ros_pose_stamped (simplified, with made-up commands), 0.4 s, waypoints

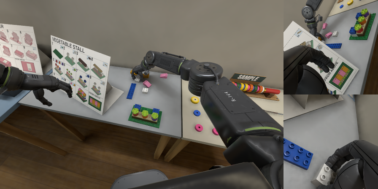R 680 -81 18, 0 0 -100, 57 82 0, 29, tips 13 16 105, 20 58 106, 5 58 106, -9 34 55, -18 32 50. L 424 238 202, 0 0 -100, -50 87 0, 54, tips 12 -6 104, 20 -73 105, 6 -73 105, -8 -34 55, -18 -33 50. Base. Head -10 50. Camera 130 -12 522, 63 -11 -77, -17 -98 0
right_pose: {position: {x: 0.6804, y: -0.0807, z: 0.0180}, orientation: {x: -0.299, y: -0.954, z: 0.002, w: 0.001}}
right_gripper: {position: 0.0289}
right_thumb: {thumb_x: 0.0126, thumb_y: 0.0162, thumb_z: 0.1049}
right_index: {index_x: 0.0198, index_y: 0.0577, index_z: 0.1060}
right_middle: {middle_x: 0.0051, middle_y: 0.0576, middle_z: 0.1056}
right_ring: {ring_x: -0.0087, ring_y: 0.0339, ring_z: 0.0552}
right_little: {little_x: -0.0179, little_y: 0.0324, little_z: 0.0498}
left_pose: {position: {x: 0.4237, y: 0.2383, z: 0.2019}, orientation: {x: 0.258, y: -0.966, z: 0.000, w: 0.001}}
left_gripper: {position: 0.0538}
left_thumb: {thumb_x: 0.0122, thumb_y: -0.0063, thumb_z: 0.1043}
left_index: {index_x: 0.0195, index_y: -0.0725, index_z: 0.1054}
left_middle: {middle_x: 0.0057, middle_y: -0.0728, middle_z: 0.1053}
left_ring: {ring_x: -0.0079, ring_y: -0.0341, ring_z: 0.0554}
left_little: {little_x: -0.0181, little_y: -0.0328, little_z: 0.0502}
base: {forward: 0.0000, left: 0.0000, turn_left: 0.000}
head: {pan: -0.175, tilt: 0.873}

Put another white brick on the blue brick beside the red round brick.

right_pose: {position: {x: 0.6786, y: -0.0804, z: 0.0431}, orientation: {x: -0.299, y: -0.954, z: 0.002, w: 0.001}}
right_gripper: {position: 0.0115}
right_thumb: {thumb_x: 0.0147, thumb_y: 0.0406, thumb_z: 0.0978}
right_index: {index_x: 0.0189, index_y: 0.0468, index_z: 0.1029}
right_middle: {middle_x: 0.0051, middle_y: 0.0479, middle_z: 0.1015}
right_ring: {ring_x: -0.0087, ring_y: 0.0339, ring_z: 0.0522}
right_little: {little_x: -0.0170, little_y: 0.0324, little_z: 0.0478}
left_pose: {position: {x: 0.4239, y: 0.2383, z: 0.2017}, orientation: {x: 0.258, y: -0.966, z: 0.000, w: 0.001}}
left_gripper: {position: 0.0542}
left_thumb: {thumb_x: 0.0123, thumb_y: -0.0060, thumb_z: 0.1043}
left_index: {index_x: 0.0195, index_y: -0.0727, index_z: 0.1054}
left_middle: {middle_x: 0.0057, middle_y: -0.0730, middle_z: 0.1054}
left_ring: {ring_x: -0.0079, ring_y: -0.0340, ring_z: 0.0551}
left_little: {little_x: -0.0180, little_y: -0.0328, little_z: 0.0503}
